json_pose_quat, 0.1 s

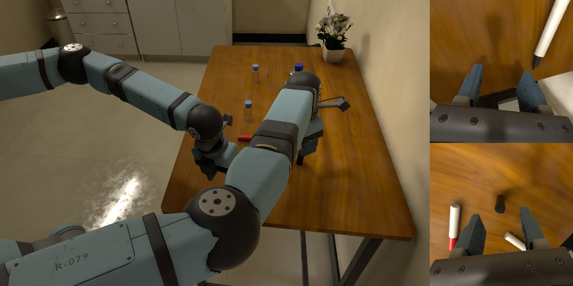R 841 -212 87, 14 -4 -99, -25 -97 0, 52. L 626 -158 65, 15 -11 -98, 38 -91 16, 52. Camera 347 -556 642, 40 60 -69, 80 -59 -5
{"right": {"position": [0.841, -0.212, 0.087], "rotation": [0.010, 0.989, -0.128, 0.071], "gripper": 0.052}, "left": {"position": [0.626, -0.158, 0.065], "rotation": [0.069, 0.975, 0.200, 0.062], "gripper": 0.052}}

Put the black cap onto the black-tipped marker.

{"right": {"position": [0.844, -0.209, 0.086], "rotation": [0.010, 0.989, -0.129, 0.075]}, "left": {"position": [0.626, -0.157, 0.065], "rotation": [0.070, 0.975, 0.200, 0.063]}}
